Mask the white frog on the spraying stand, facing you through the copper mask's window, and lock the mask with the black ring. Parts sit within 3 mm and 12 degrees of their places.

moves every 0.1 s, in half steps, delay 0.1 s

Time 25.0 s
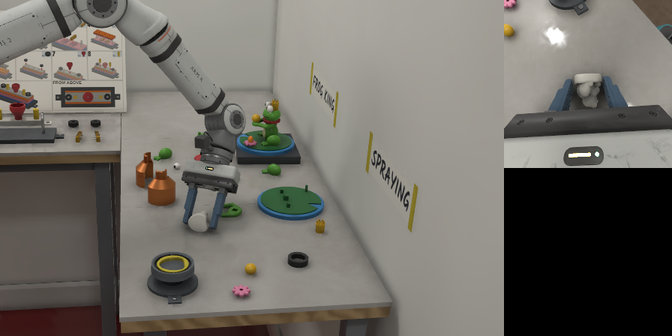C524 R480680579482577438404500529048e430567593

R500500500500500500490
R500498500500500500490
R498494499500500500490
R498486499
R500472500
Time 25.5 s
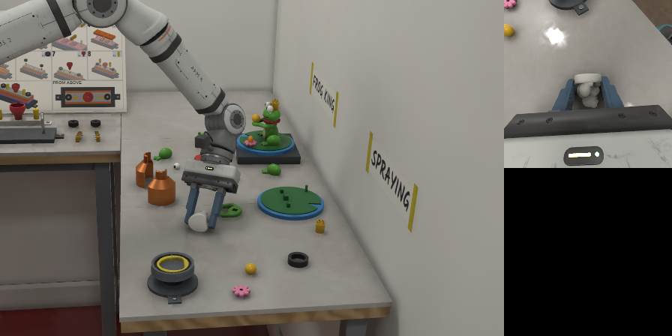C524 R480680579481577438404500529041e430567593

R500460500
R500452500
R498454499
R498464499
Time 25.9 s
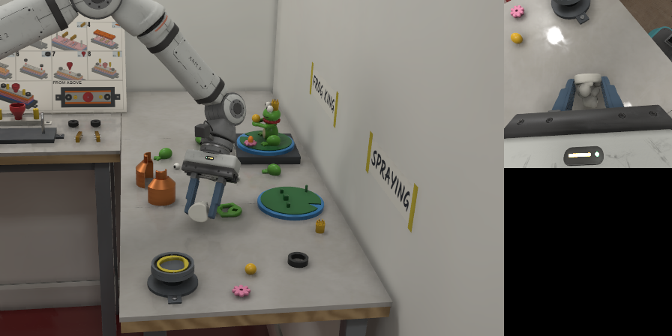C524 R480673579482577438404500529041e428562592

R500478500
R500490500
R500496500
hold
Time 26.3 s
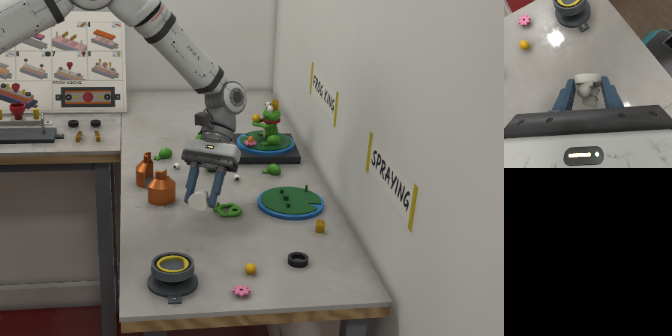C524 R480668579481577438404500529041e426559592

hold
R496488498503500504500
R493478496507500508500
R479476493516500520500
R464486492529502531500
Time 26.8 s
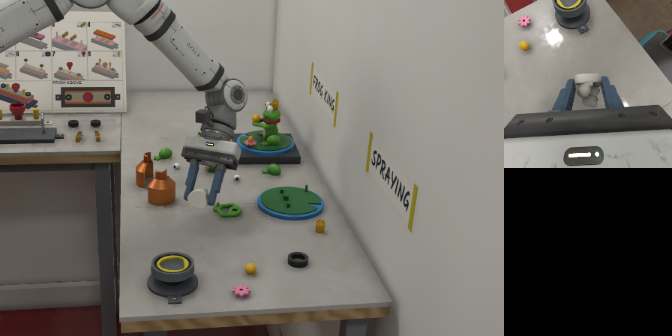C524 R480666578480577440404497529041e426557591

R454498493540502540500
R452506497550500543500
R457514504558498540500
R463514510562498533500
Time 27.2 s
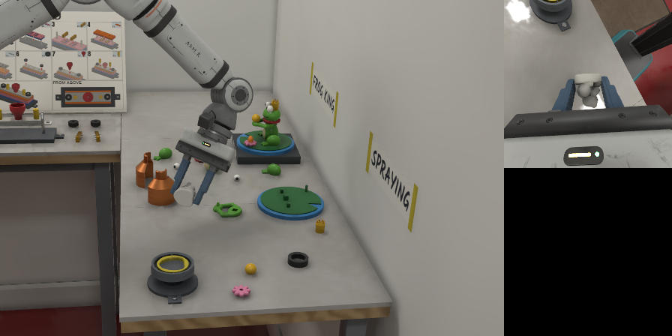C524 R471665577460582460409467524041e426554583

R472514514564498528500
R479510518567498520500
R490510522570498513500
R499506522570500506500
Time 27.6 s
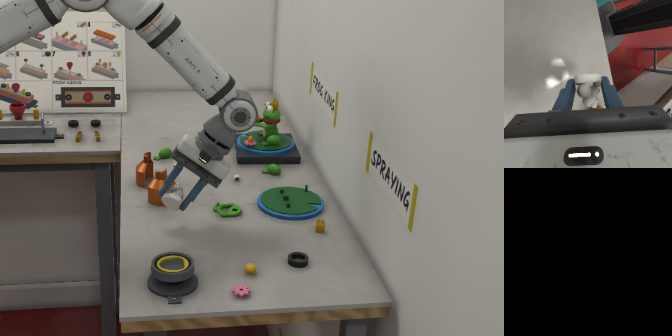C524 R466667580444582496417444502041e429556573

R509504521570500497500
R517502518569502490500
R526502514568504484500
R535502510566506479500
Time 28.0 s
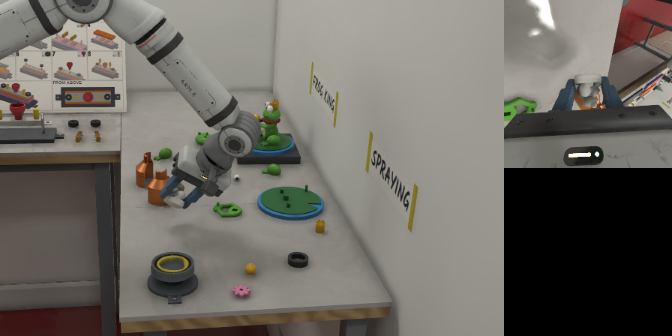C524 R467668585444575535417450476041e432559563

R543506505564508471500
R548510499559512466500
R545518492548512467500
R540526490536512472500
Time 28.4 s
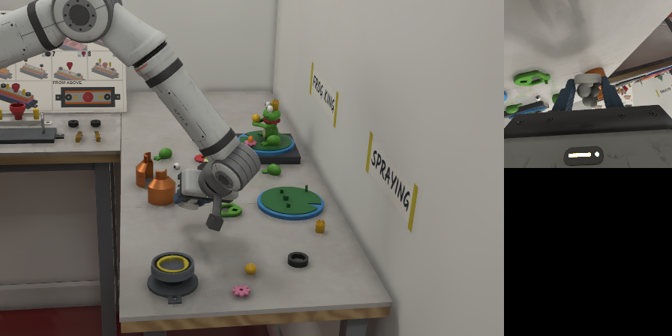C524 R474669586457563565410475465041e435565552

R524530493521508482500
R511526497509504491500
R502514501
hold
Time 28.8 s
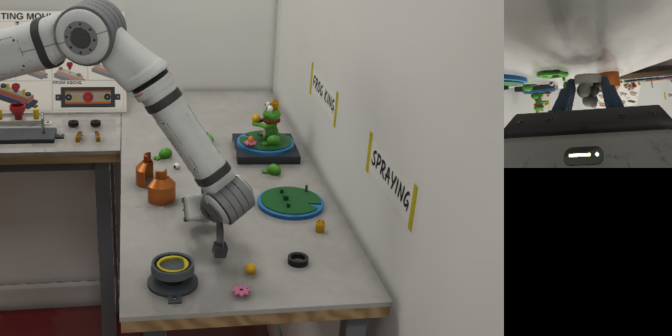C524 R481675584472553580405499468041e437572547

hold
hold
R500502500501500498500
R500506500
R500510500
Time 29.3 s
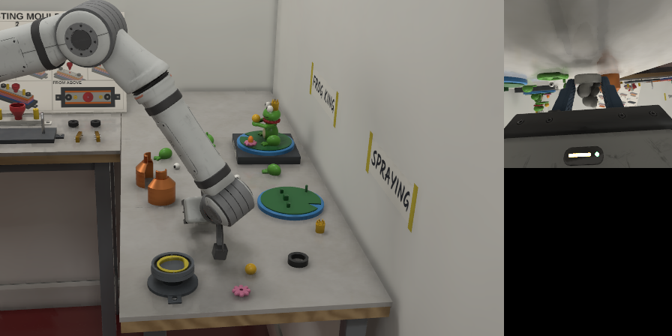C524 R481676584473553580405499468041e437573547

R500510500
R500510500
R500510500
R500512500
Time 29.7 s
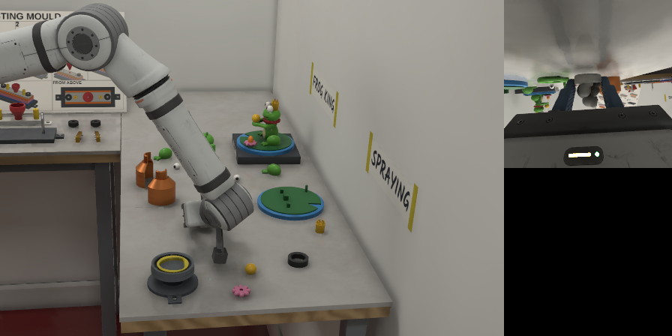C524 R481678584473553580405500468041e438574547

R500512500
R498510499
R498510499
R500500500
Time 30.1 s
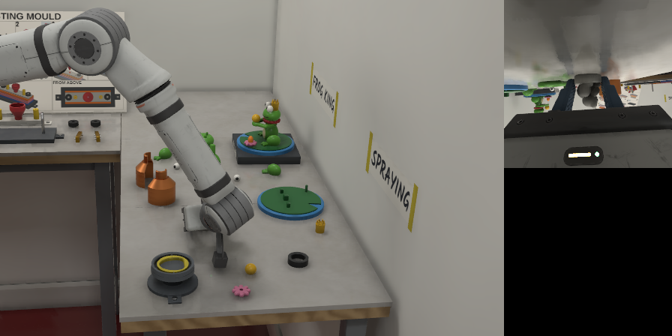C524 R481680584473553581405500468041e438576547

hold
hold
hold
hold
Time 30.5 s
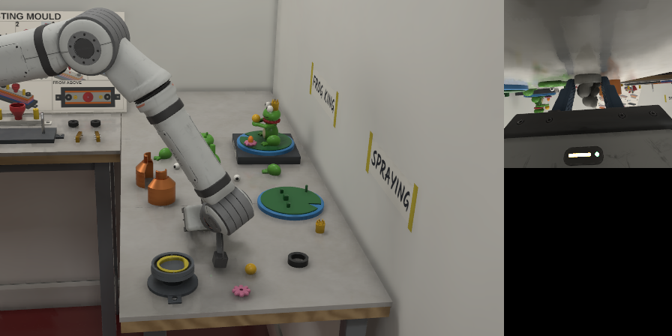C524 R481680584473553581405500468041e438576547

hold
R498500499500500500520
hold
hold
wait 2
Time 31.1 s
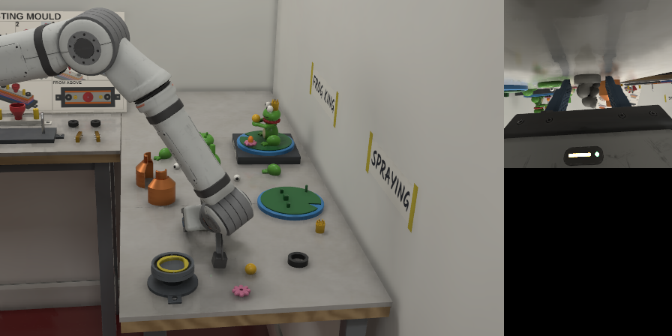C524 R481680584473553581405500468055e438576547

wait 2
R503496495
R504490488
R507484474
R510478465
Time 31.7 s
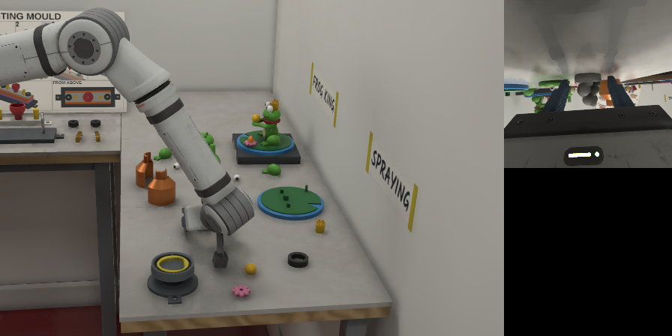C524 R481679583473553581405500468061e438576546

R514474457
R515470460500500500497
R510472469498498499500
R503472481495494497500
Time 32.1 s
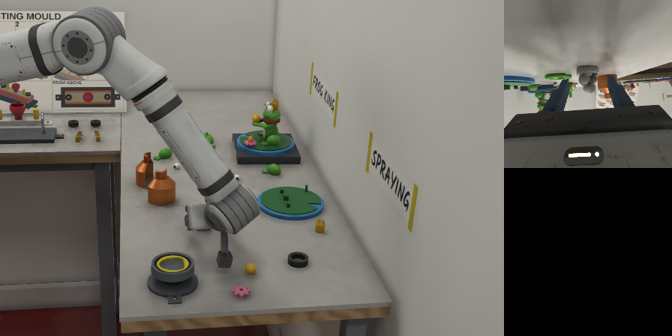C524 R484674576473553581405500468061e437574542

R497474494488486489500
R490474501481476481500
R485480508474466472500
R482488508470460470500
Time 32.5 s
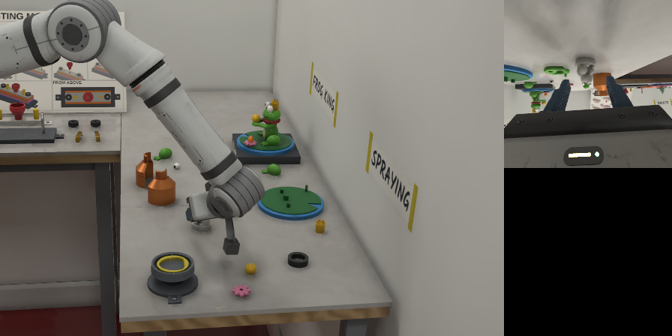C524 R484669573471559576407503462058e435568544

R484494509470456468500
R487496507471454466500
R490496506472454467500
R494494506474452468500
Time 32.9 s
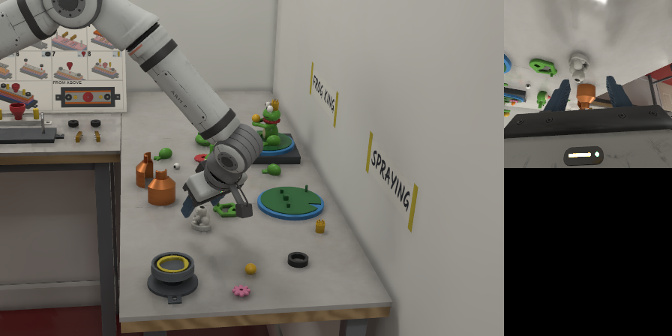C524 R481667575467578553423511437058e430557553

R499494506477452467500
R502492508479450468500
R503492511480450469500
R507490513480448469500
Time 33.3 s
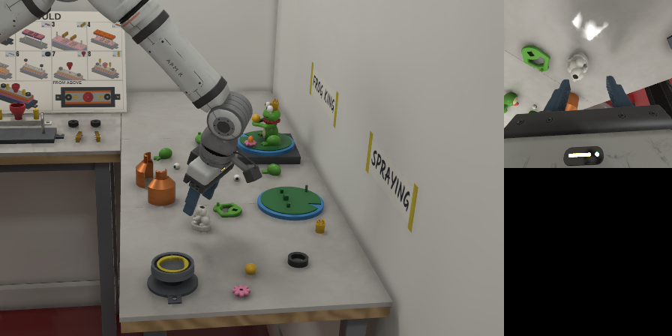C524 R480666576475593526455512411058e425548562

R510490515482448470500
R513490518482448470500
R512496520486456475500
R508502518490464481500
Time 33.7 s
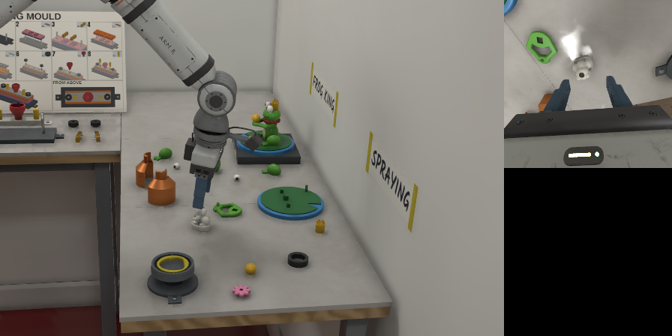C524 R482664579490599507492506400058e420542569

R505510512493476487500
R502512508496484491500
R500510504
hold
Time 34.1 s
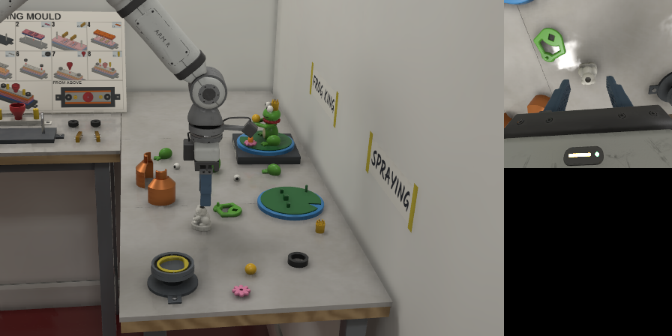C524 R483666582500600500512500401058e418540573

hold
R500500500
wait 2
R501508498
R501520498
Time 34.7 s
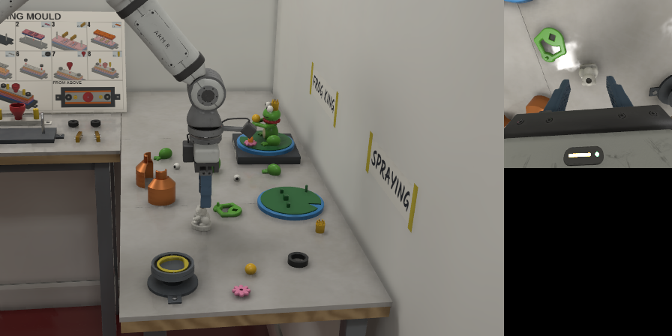C524 R483666582500600500513500401058e418540573

R501536498
R500544500500498500500
R498548499
R500542500
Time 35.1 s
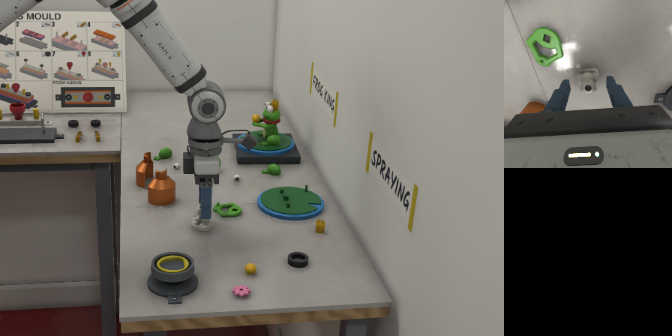C524 R483674582500600500514500401058e421544573

R498534499
R500522500
hold
R500502500
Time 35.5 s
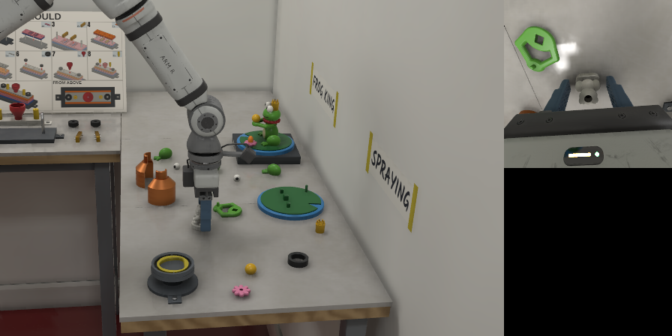C524 R483680582500600500514500401058e424548574

hold
R500500500500500500460
R500500500500500500460
R500500500500500500460
R498500499500500500460
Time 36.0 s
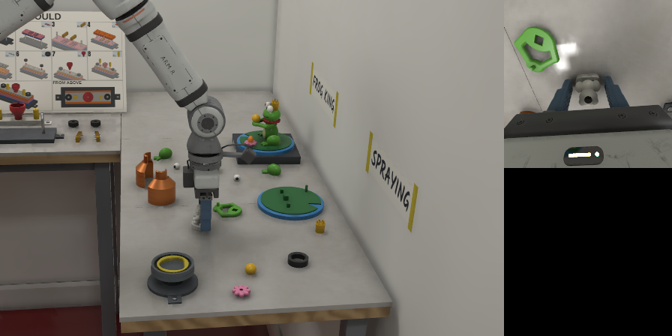C524 R483680582500600500514500401046e424548574

R500498500500500500462
hold
R500494500
R498486499
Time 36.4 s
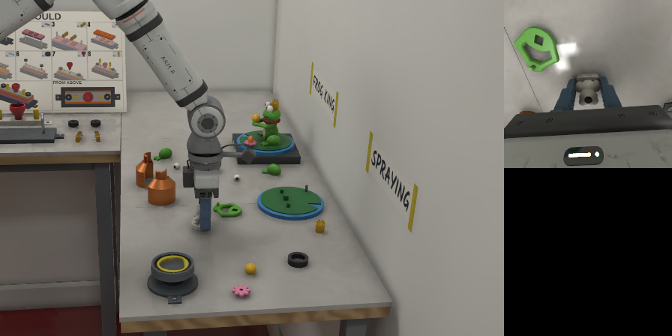C524 R483680582500600500514500401037e424548574

R498470499
R500450500
R500446500
R500458500
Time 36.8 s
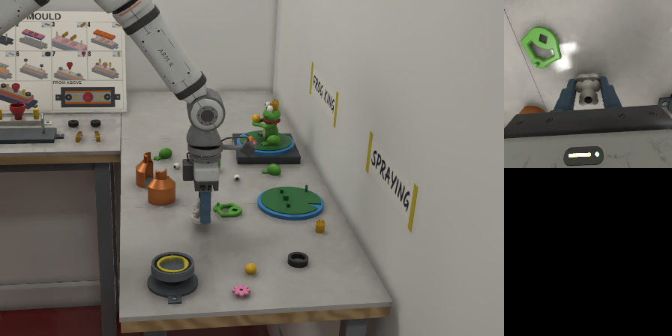C524 R483675582500600500514500401037e422545573

R498478499
R500490500
hold
hold
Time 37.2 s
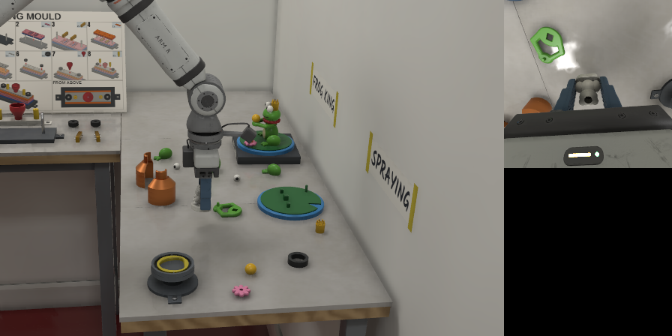C524 R483669582500600500514500401037e419542573

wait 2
R497488485
R494476465
R488466430500498500500
R483466400
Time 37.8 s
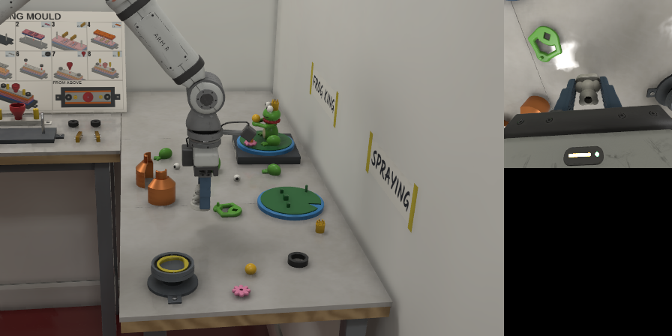C524 R483667579500600500514500401037e418540571

R479470375499496502500
R477476365
R477486365500496500500
R478498368
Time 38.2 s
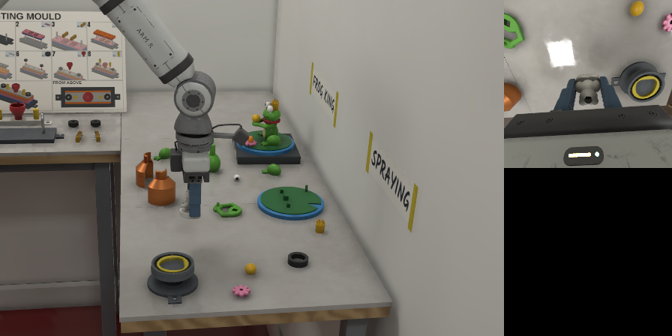C524 R479661556500600500516500401037e413535559

R481510383498498499500
R484520403497498501500
R490528438
R496530466
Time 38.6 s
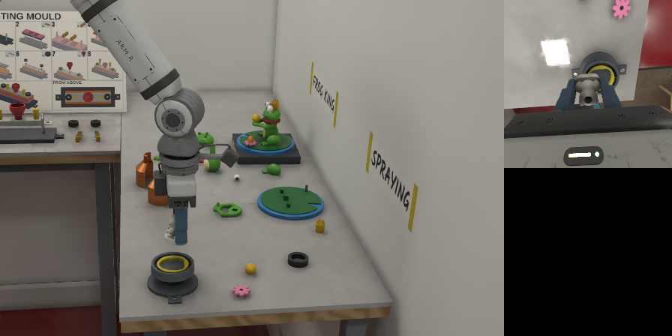C524 R475662533500600500518500402037e412535547

R499520488
hold
hold
hold
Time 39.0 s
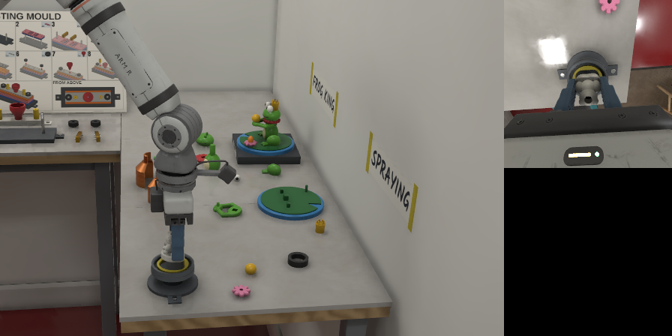C524 R474666528500600500518500402037e414537544

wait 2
R497504501
R498510499
R498512499
R500512500
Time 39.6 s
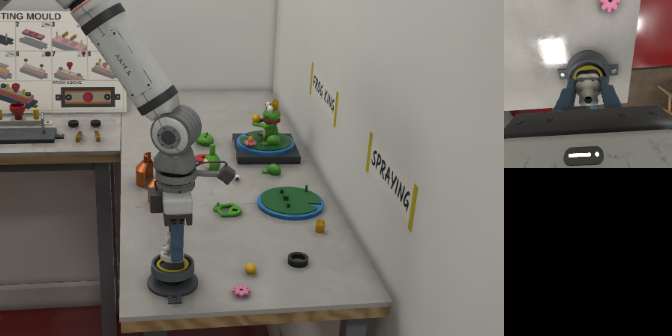C524 R474667528500600500518500402037e414538544

R499510502
R500508500
R500508500
R500508500
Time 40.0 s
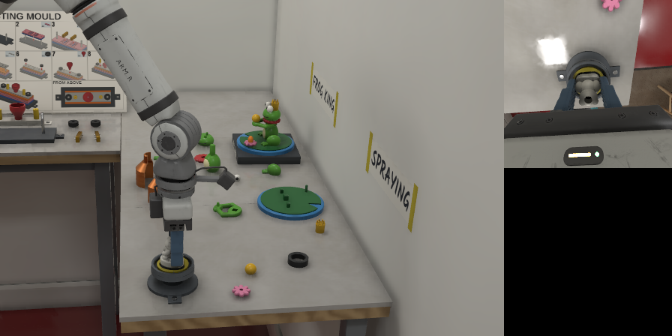C524 R474669529500600500518500402037e415539544

R500510500
R500508500
hold
hold
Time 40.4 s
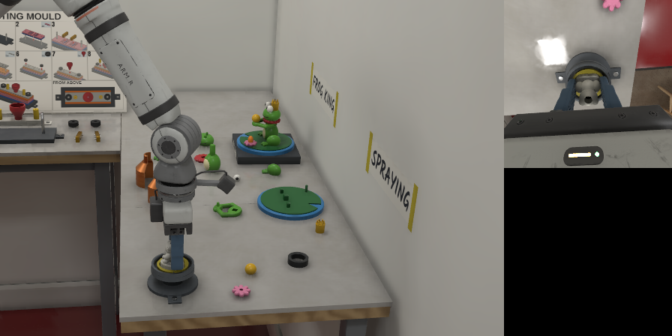C524 R474671528500600500518500402037e416540543

R498502499500500500519
hold
hold
R500502500
hold
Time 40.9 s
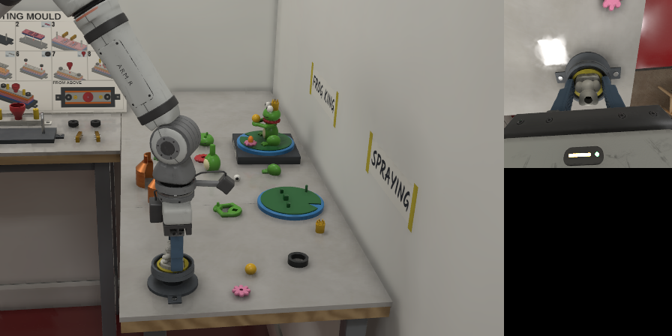C524 R474671528500600500518500402048e416540543

hold
R500496500500500500526
R500478500
R499454502500502500500
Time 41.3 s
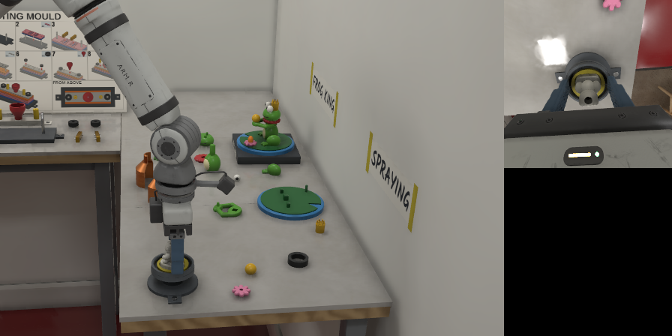C524 R474671528500600500518500402065e416540543

R495424513
R490410531500504500500
R480418567500508500500
R472438598500512500500
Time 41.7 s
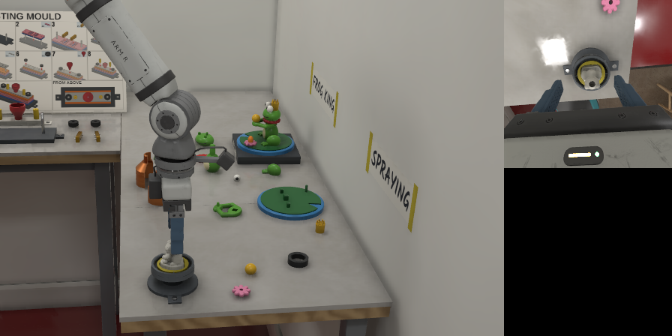C524 R474661530500600500517500401082e409532546

R466460622500512500500
R463474632500514500500
R460486633502514501500
R462492634502514501500
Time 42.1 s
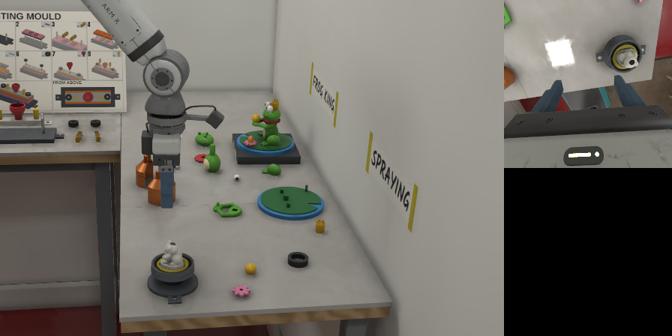C524 R468649550500600499509499400082e400524558

R461496636502512501500
R461500636500512500500
R461504636502512501500
R463506637503514499500
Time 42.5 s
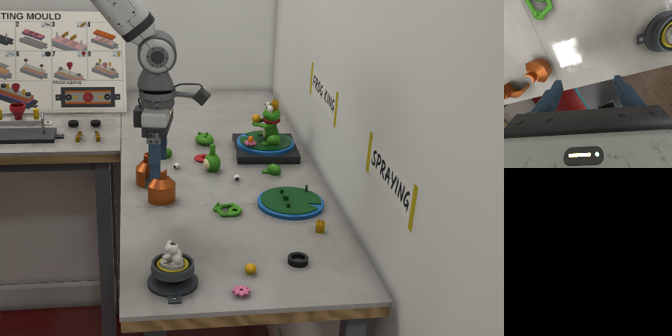C524 R460647577500600499500499400082e395521570

R464510635503514499500
R464514635502512501500
R464522635502512501500
R465530629502512501500
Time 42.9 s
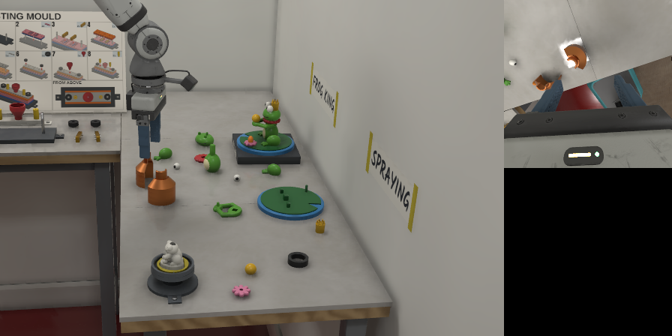C524 R452649607500600500490500401082e392522582

R468538610502510501500
R476542587502506501500
R487542554
R494536528
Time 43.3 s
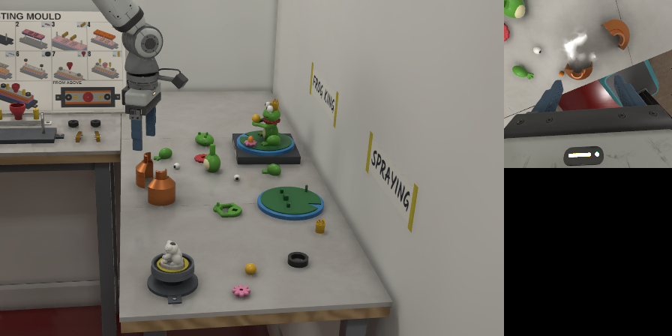C524 R446655628500600499483499401082e394527595

R500520509
R501508503501500498500
R500500500
hold
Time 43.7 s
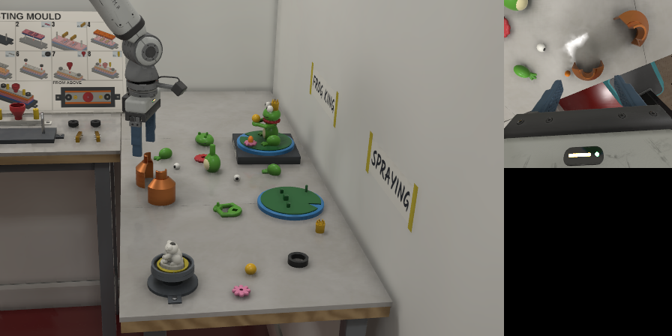C524 R445661633500600500483500402082e396530599

hold
R500506500
R501518498
R501536498
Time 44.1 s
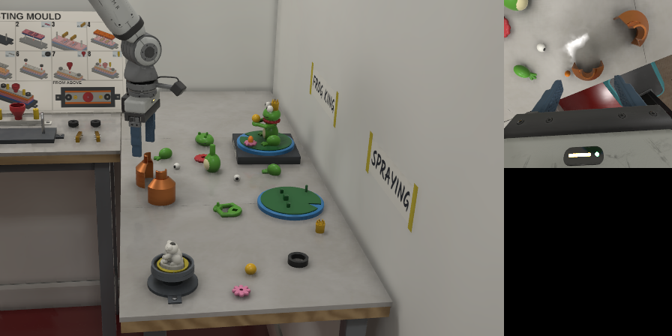C524 R444661633500600500483500402082e396530599

R503550499500502500500
R500558500
R502558501
R500548500
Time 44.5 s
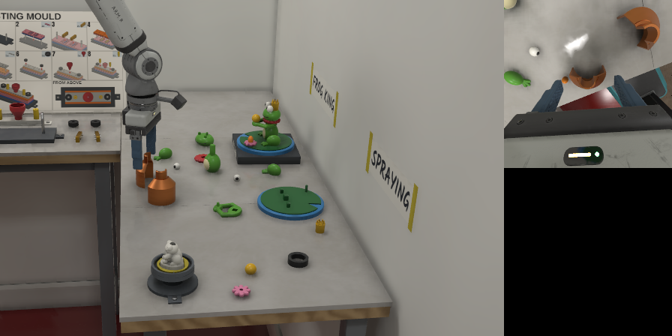C524 R445670633500600500482500402082e400535602

R500534500
R500518500
R500508500
hold
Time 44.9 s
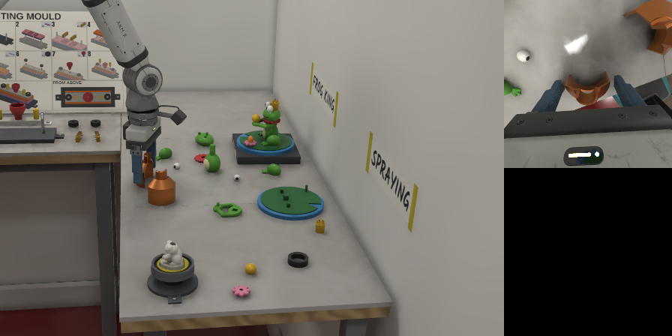C524 R445678633500600500482500402082e404539605

R500500500500500500460
R500498500500500500460
R500498500500500500460
R500500500500500500460
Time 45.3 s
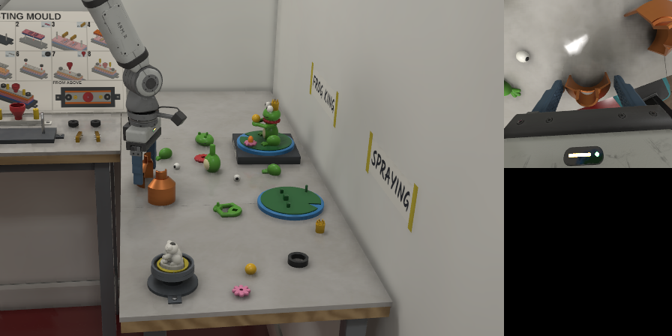C524 R445678633500600500482500402077e404540605

R498500499500500500460
R498500499500500500490
R500500500500500500490
R500494500500500500490
R500486500
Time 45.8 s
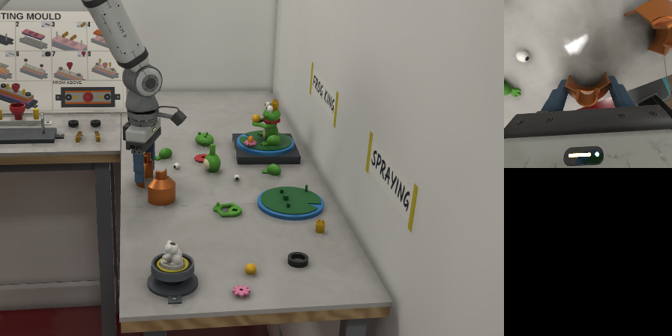C524 R445678633500600500482500402063e404539605

R500468500
R498448499
R498444499
R498458499
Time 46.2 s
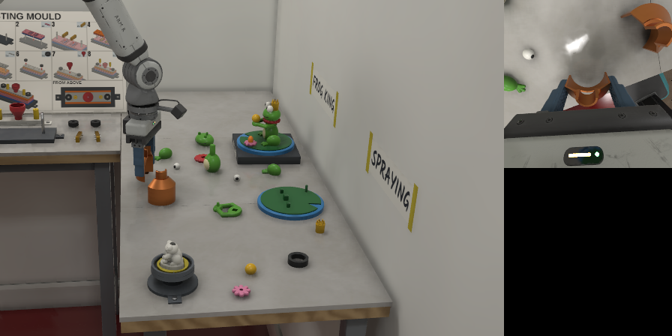C524 R445672633500600500482500402063e401536603

R500478500
hold
hold
hold
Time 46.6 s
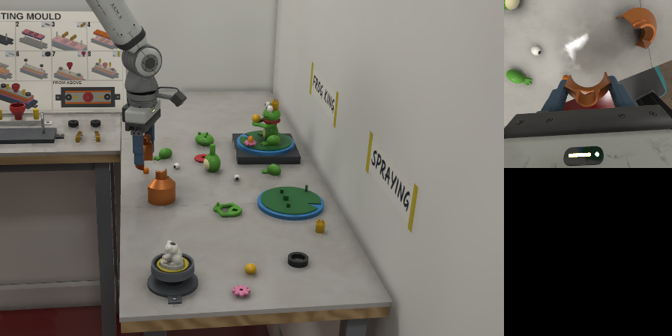C524 R445667633500600500482500402063e399533601

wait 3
R500500500
hold
hold
R499496497
R498486487500498500500
R496472470500496500500
